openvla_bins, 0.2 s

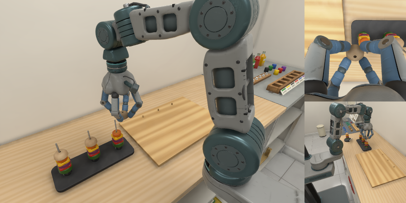R -104 40 604, 1 86 52, -99 -7 13, 32, tips 0 -26 156, 26 0 156, 0 25 155, -26 0 156. Base. Camera 516, -1 -86 -52

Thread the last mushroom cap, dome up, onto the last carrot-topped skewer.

113 130 122 128 128 128 28 128 128 128 128 128 128 128 128 128 128 128 128 128 128 128
